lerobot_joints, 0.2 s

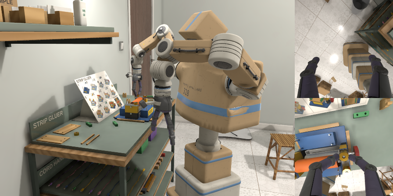R joints 17 138 -57 111 -42 31 -122, 136 -625 946, 0 0 -100, -81 -59 0, 21, tips 0 -19 146, 0 19 146. L joints 125 27 -106 101 -84 29 -109, 391 220 995, 0 0 -100, 0 -100 0, 126, tips 0 75 146, 0 -74 147. Torso joints 442. Base. Camera 814 1007 1354, -41 -88 -24, -91 42 -1
{"right_j1.pos": 17.2, "right_j2.pos": 137.8, "right_j3.pos": -57.1, "right_j4.pos": 110.8, "right_j5.pos": -41.9, "right_j6.pos": 31.5, "right_j7.pos": -122.3, "right_grip.pos": 17, "right_thumb_x.pos": 0.0, "right_thumb_y.pos": -19.3, "right_thumb_z.pos": 145.9, "right_index_x.pos": 0.0, "right_index_y.pos": 18.8, "right_index_z.pos": 146.0, "left_j1.pos": 125.3, "left_j2.pos": 26.5, "left_j3.pos": -106.3, "left_j4.pos": 100.7, "left_j5.pos": -84.0, "left_j6.pos": 28.7, "left_j7.pos": -108.5, "left_grip.pos": 100, "left_thumb_x.pos": 0.0, "left_thumb_y.pos": 74.6, "left_thumb_z.pos": 146.0, "left_index_x.pos": 0.0, "left_index_y.pos": -74.0, "left_index_z.pos": 146.6, "t1.pos": 442.4, "forward.pos": 0.0, "left.pos": 0.0, "turn_left.pos": 0.0}

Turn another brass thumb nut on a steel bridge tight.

{"right_j1.pos": 20.4, "right_j2.pos": 136.0, "right_j3.pos": -56.0, "right_j4.pos": 110.2, "right_j5.pos": -47.0, "right_j6.pos": 30.7, "right_j7.pos": -95.0, "right_grip.pos": 5, "right_thumb_x.pos": 0.0, "right_thumb_y.pos": -8.1, "right_thumb_z.pos": 141.8, "right_index_x.pos": 0.0, "right_index_y.pos": 4.4, "right_index_z.pos": 141.0, "left_j1.pos": 125.3, "left_j2.pos": 26.5, "left_j3.pos": -106.3, "left_j4.pos": 100.7, "left_j5.pos": -84.0, "left_j6.pos": 28.7, "left_j7.pos": -108.4, "left_grip.pos": 100, "left_thumb_x.pos": 0.0, "left_thumb_y.pos": 74.6, "left_thumb_z.pos": 146.0, "left_index_x.pos": 0.0, "left_index_y.pos": -74.0, "left_index_z.pos": 146.6, "t1.pos": 442.4, "forward.pos": -0.2, "left.pos": -0.1, "turn_left.pos": 0.0}
